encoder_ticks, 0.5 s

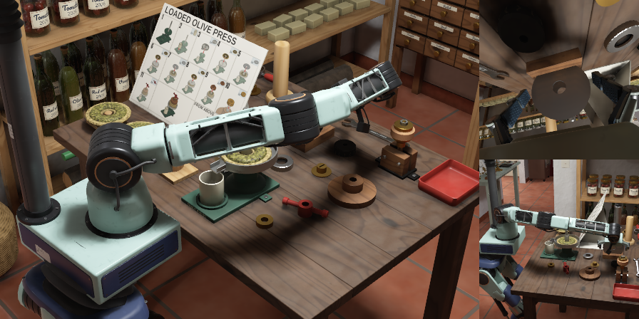R joints 42 80 69 54 -23 75 -90, 673 -3 65, 4 71 -71, -100 5 0, 138. Torso joints 305. Base. Camera -675 -991 1059, 61 57 -56, 68 -73 0
2528,2953,2831,2660,1790,2905,1027,138,305,0,0,2048

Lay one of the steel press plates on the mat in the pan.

2532,2954,2833,2665,1791,2900,1023,113,305,0,0,2048
